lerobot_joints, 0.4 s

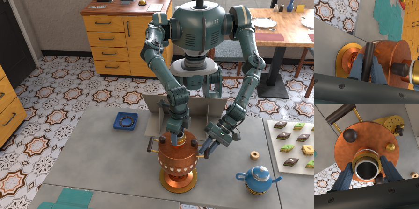R joints 99 12 -118 33 -63 84 139, 646 -203 276, 0 -1 -100, -85 53 0, 59. L joints 73 -2 -79 34 100 -39 -164, 676 -98 198, 38 -66 -65, -21 -75 63, 18. Torso joints 456. Base. Camera 1319 -301 1024, -76 3 -64, 8 100 -5
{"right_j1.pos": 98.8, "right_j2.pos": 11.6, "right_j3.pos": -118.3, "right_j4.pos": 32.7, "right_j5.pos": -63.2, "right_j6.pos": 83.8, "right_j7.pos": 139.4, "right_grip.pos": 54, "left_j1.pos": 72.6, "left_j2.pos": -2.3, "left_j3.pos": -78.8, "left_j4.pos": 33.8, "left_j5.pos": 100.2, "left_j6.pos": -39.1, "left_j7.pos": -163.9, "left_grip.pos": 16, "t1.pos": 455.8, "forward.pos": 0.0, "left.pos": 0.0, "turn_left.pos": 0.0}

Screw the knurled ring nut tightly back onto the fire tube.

{"right_j1.pos": 99.3, "right_j2.pos": 11.2, "right_j3.pos": -120.4, "right_j4.pos": 32.5, "right_j5.pos": -61.1, "right_j6.pos": 83.4, "right_j7.pos": 158.1, "right_grip.pos": 64, "left_j1.pos": 72.2, "left_j2.pos": -2.5, "left_j3.pos": -78.7, "left_j4.pos": 33.4, "left_j5.pos": 100.3, "left_j6.pos": -39.0, "left_j7.pos": -164.8, "left_grip.pos": 0, "t1.pos": 457.1, "forward.pos": 0.0, "left.pos": -0.2, "turn_left.pos": 0.0}
